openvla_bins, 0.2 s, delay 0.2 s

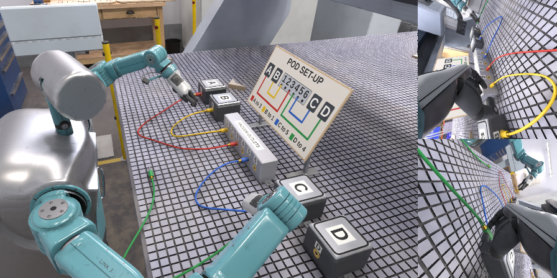R 139 215 776, 34 64 69, -52 -48 70, 3, tips 18 34 106, 18 59 108, 7 45 63. L -71 -137 1186, 37 57 74, -62 -44 65, 14, tips 17 -27 106, 17 -68 108, 7 -43 74. Base. Camera 677, 1 -83 -56

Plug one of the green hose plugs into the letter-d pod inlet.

148 149 117 127 137 136 0 128 128 128 128 128 128 128 128 128 128 128 128 128 128 128 37 128 128 128 128 128 128 128 128 128 128 128 128
